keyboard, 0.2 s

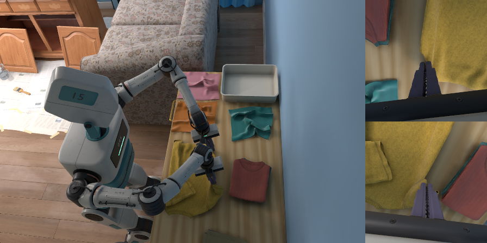R -15 1408 696, 12 99 -2, 98 -12 15, 3. L -11 1432 893, 19 98 -3, -97 19 -15, 3. Base. Camera 1493, -9 79 60, 99 11 0

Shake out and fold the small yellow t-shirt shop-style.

R> a14 r8 w2 e3 l2 x2 L> a11 r5 w2 l3 x3
